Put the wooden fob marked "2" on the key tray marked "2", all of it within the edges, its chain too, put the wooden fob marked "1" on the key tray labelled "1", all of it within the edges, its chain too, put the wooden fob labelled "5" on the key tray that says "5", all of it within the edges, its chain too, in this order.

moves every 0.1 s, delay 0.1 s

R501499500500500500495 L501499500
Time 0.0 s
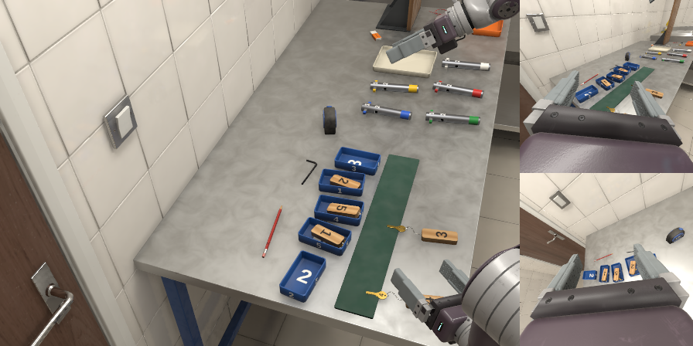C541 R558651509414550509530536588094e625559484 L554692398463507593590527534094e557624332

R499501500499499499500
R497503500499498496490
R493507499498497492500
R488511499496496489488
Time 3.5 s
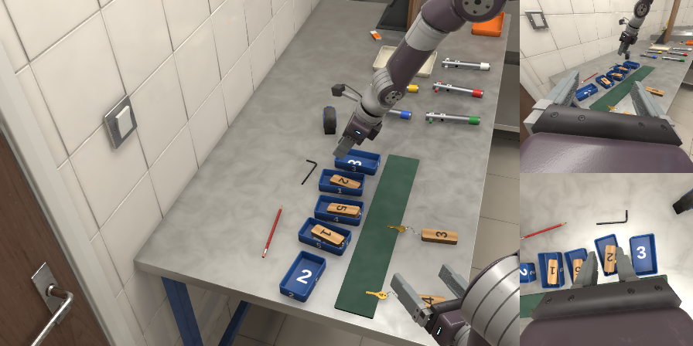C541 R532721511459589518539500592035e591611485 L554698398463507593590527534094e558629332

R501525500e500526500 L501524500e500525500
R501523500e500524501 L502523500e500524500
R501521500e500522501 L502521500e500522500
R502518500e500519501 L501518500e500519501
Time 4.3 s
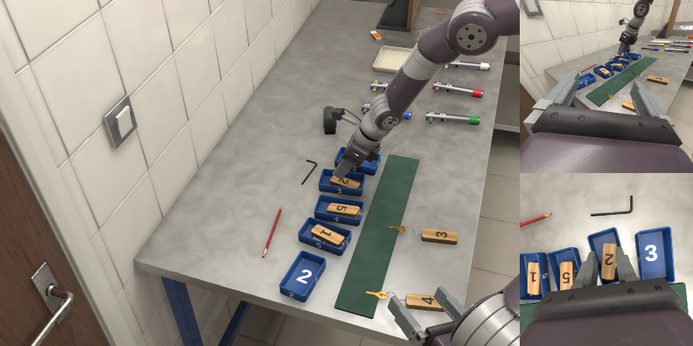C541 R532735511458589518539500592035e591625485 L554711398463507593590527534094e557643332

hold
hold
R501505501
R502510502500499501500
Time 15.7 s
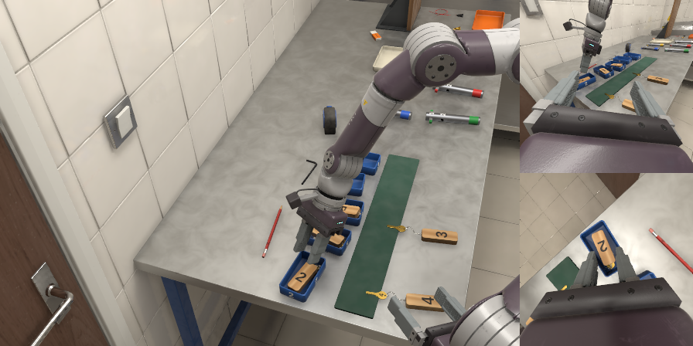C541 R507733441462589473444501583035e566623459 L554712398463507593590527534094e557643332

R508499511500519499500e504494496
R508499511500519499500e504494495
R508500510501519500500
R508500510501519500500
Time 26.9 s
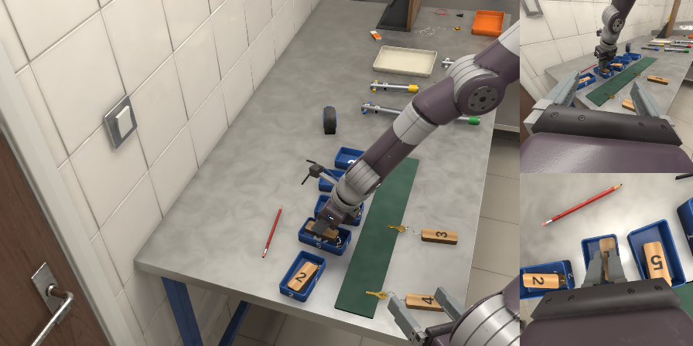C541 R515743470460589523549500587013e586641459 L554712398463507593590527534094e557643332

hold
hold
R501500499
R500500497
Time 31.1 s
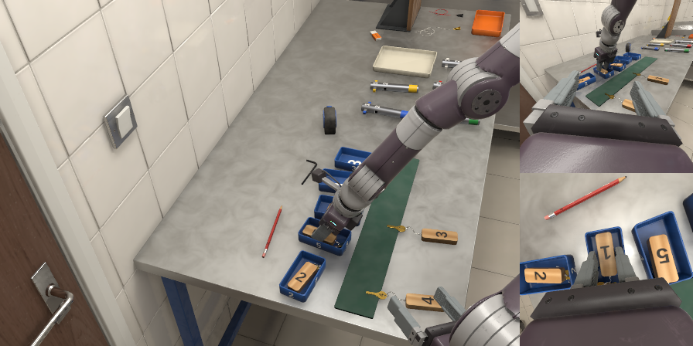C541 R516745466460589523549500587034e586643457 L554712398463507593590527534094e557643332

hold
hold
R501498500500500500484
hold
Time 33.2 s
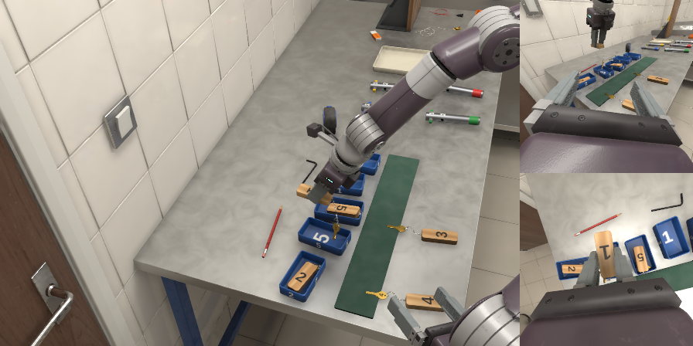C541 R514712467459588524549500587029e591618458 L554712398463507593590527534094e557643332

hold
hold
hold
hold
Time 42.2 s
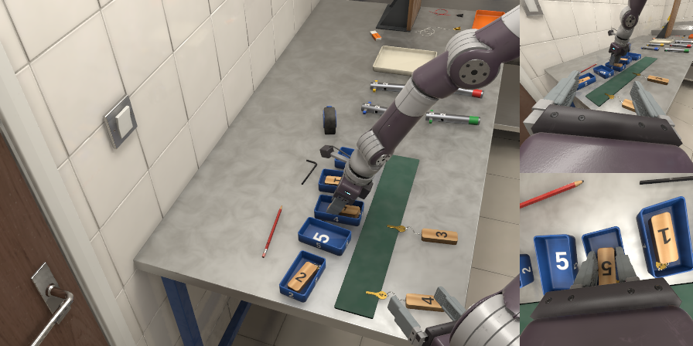C541 R526744487464592515538500592029e587635472 L554712398463507593590527534094e557643332

hold
R501498500
R501490500
R501479500e505485499
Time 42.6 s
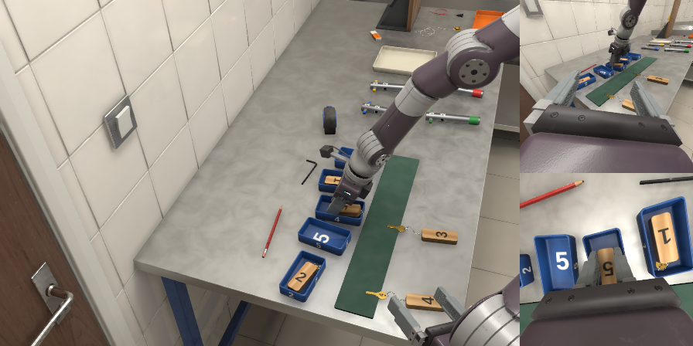C541 R526744487464592515538500592029e587633472 L554712398463507593590527534094e557643332

R500467500500500501500
R498458500501500503500
R496454499502500504500
R495454498502500504500
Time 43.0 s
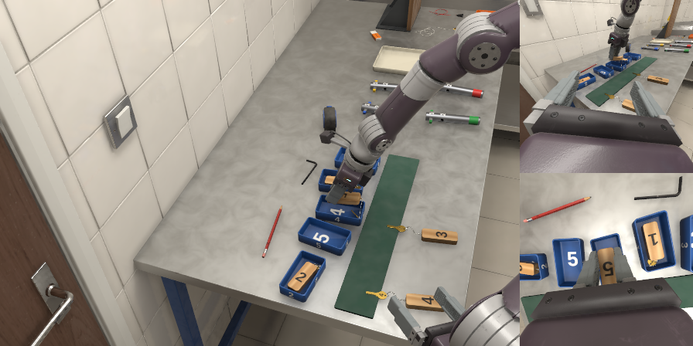C541 R525729487461591516538500592029e593622470 L554712398463507593590527534094e557643332

R496463499501500503500
R497474499
R499486500500500501500
hold
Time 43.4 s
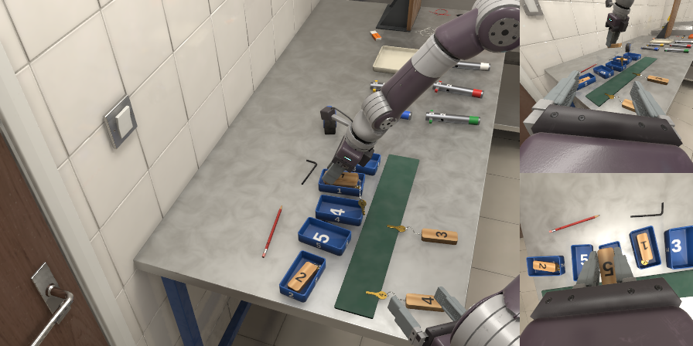C541 R523715486457589517538500592029e596613469 L554712398463507593590527534094e557643332

hold
hold
hold
hold
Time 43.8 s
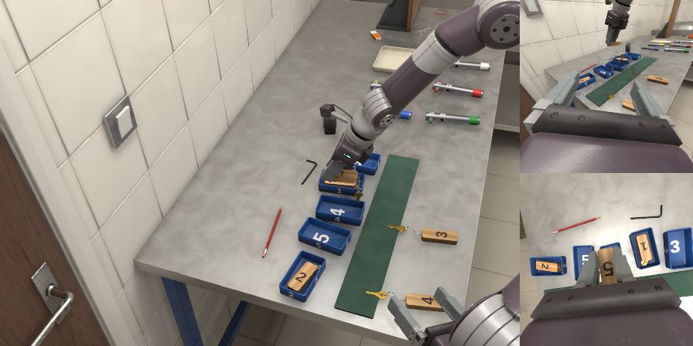C541 R523714486457589518538500592029e596613469 L554712398463507593590527534094e557643332

hold
hold
hold
hold
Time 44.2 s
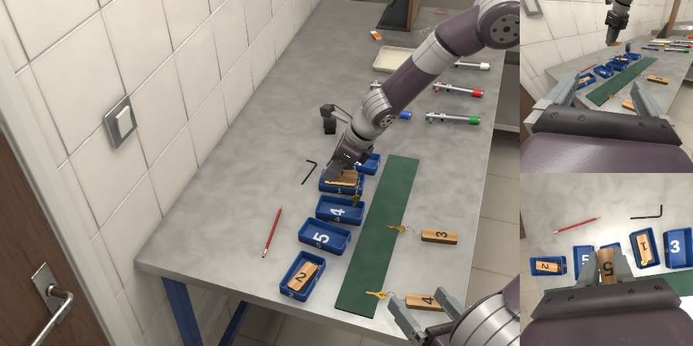C541 R523714486457589518538500592029e596613469 L554712398463507593590527534094e557643332

hold
hold
hold
hold
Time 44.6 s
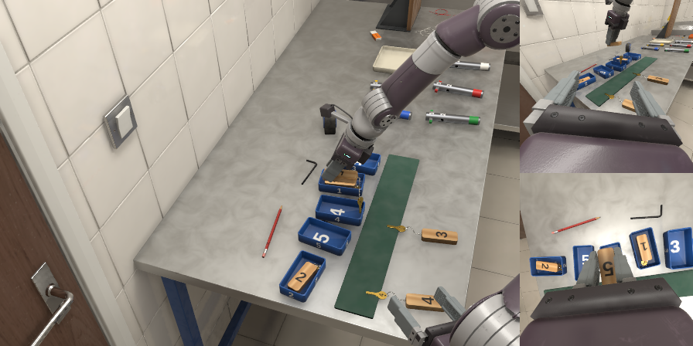C541 R523714486457589518538500592029e596613469 L554712398463507593590527534094e557643332

R493499496500501500500
R484498491501503501500
R475498486501504503500
R468497483501505504500
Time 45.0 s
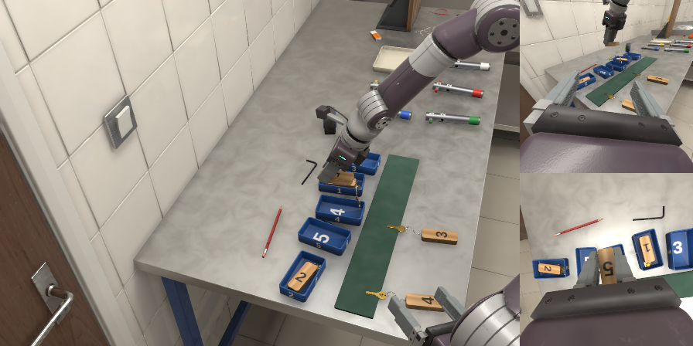C541 R518714484457588520541500591029e593617467 L554712398463507593590527534094e557643332

R465497481501506504500
R466497481502505503500
R472497485501504503500
R481499490501503503500
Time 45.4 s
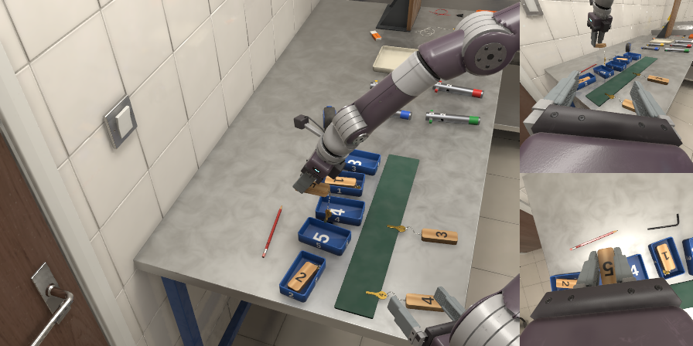C541 R504714477456586524547499588029e586623463 L554712398463507593590527534094e557643332

R492507495
R501516500
R505526502
R508530501
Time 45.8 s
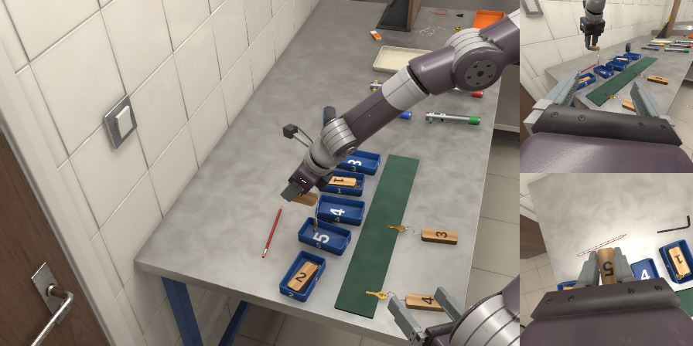C541 R499719475454585527549499587029e583631461 L554712398463507593590527534094e557643332

R521524493e513516496
R532514485
R528514487500500501500
R518521493501500502500e506512495
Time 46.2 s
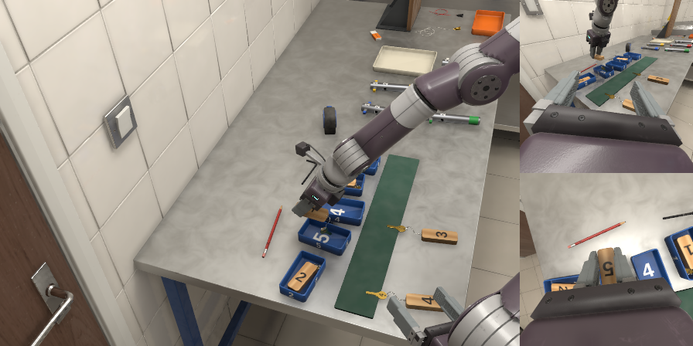C541 R508728470454585527549500587029e590636458 L554712398463507593590527534094e557643332

R509523496501500502500e499513496
R504519498501500502500
R502510500
R503502500500500501500
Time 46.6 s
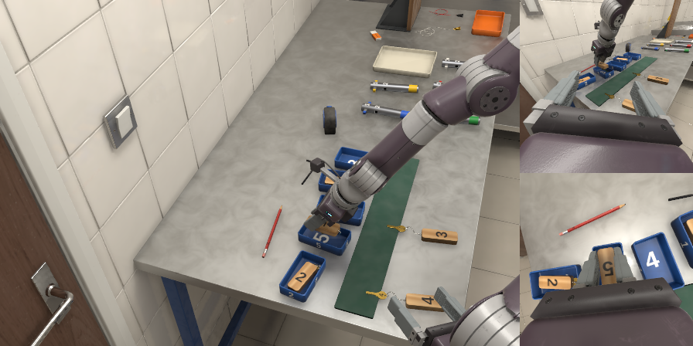C541 R512738469452583528549499587029e590642457 L553712398463507593590527534094e557643332

hold
hold
R501499501
hold
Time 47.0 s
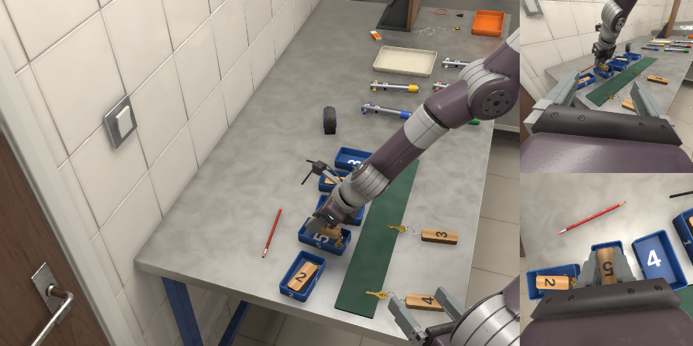C541 R512738468451583528550500587029e590642457 L554712398463507593590527534094e557643332

hold
hold
hold
hold
hold
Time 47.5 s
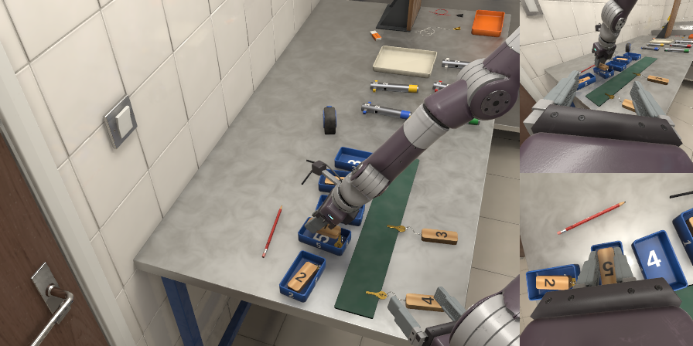C541 R512738469452583528550500587029e590642457 L554712398463507593590527534094e557643332

R501500501
R500502501
R500504502
R500505502e495502501
R500504501
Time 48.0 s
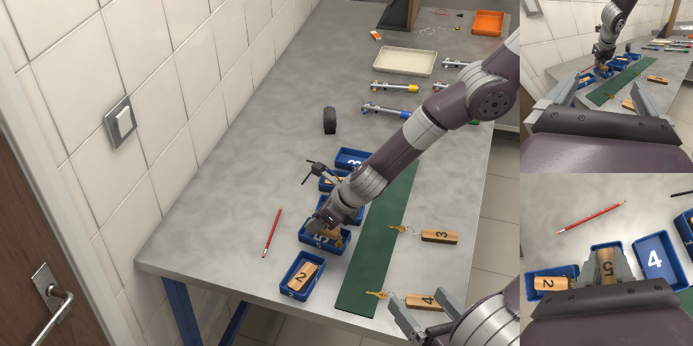C541 R512739469452583528550500587029e589643457 L554712398463507593590527534094e557643332

R501505501
R501505501
R502505501
R501504501
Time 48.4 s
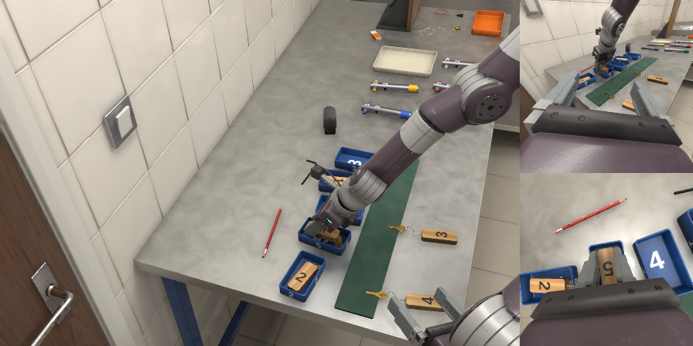C541 R511742469452583528550500587029e589645457 L554712398463507593590527534094e557643332

R501505501
R501505500e496502500
R501504500499500500510
R502503500499500500506
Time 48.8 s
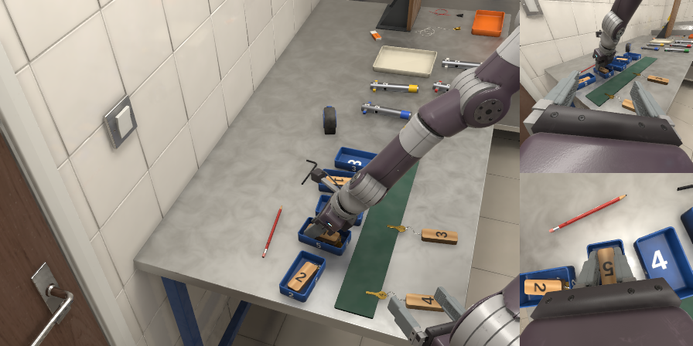C541 R511744469452583528550500587032e587646457 L554712398463507593590527534094e557643332

hold
R501500501
hold
hold
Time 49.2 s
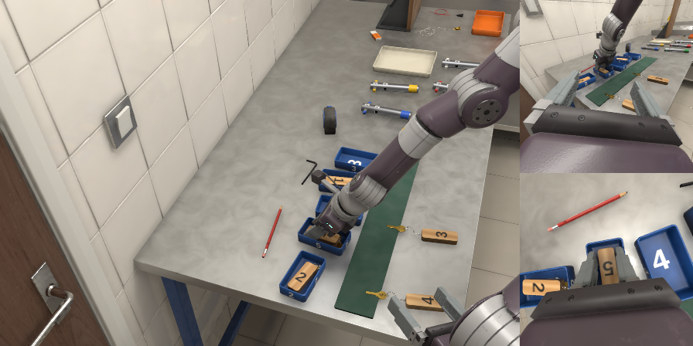C541 R511745469452583527550500587035e587646457 L554712398463507593590527534094e557643332

hold
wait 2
R501491501
R501481501
R503473500
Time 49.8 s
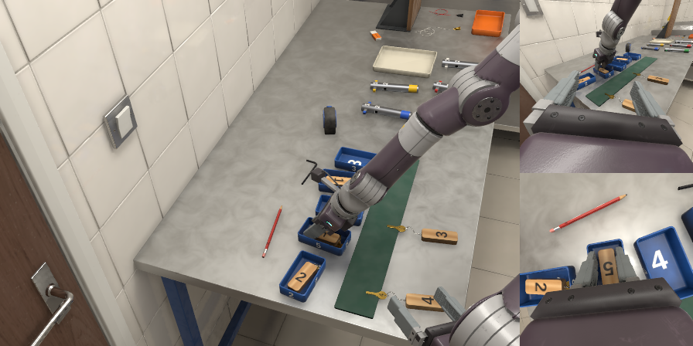C541 R511741469451583527550500587035e588643457 L554712398463507593590527534094e557643332

R506468498500500500516
R513462494
R521460490500500500528
R525462488
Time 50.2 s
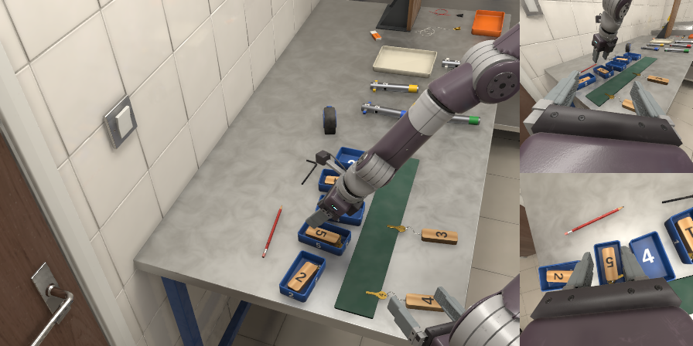C541 R516726466451583527549501587065e594629456 L554712398463507593590527534094e557643332

R525466489500500499505
R520474491
R513483494
R507491498
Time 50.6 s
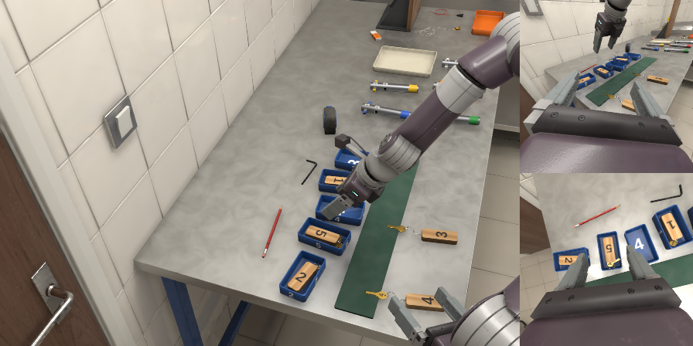C541 R524714462451583527549501587070e602618455 L554712398463507593590527534094e557643332

R503497500
hold
hold
hold
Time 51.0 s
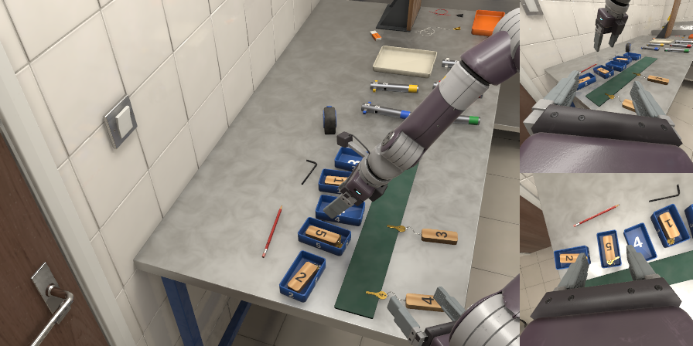C541 R525714462451583527549500587070e602617455 L554712398463507593590527534094e557643332

hold
hold
hold
hold
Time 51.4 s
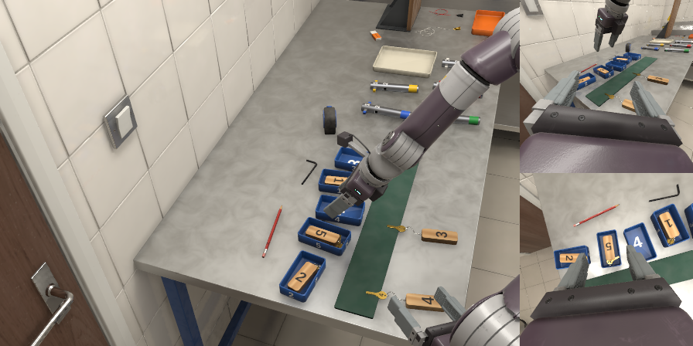C541 R525714462452583527549500587070e602617455 L554712398463507593590527534094e557643332

hold
hold
hold
hold
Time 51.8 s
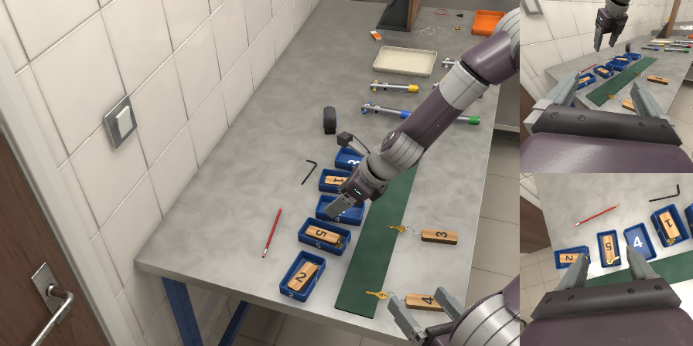C541 R525714462452583527549500587070e602617454 L554712398463507593590527534094e557643332

done
